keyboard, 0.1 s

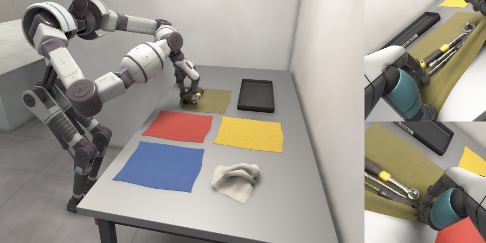R 8 509 1335, -26 96 6, 94 26 -22, 0, tips 23 57 150, 32 67 154, 6 65 153. L 24 551 1581, 8 100 -4, -91 9 41, 53, tips 22 -19 153, 30 -92 154, 6 -92 155. Base. Camera 1435, 0 44 90, 100 0 0

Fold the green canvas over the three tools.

L> z17 thumb -1 2 0 index 1 -1 0 middle 0 -2 0
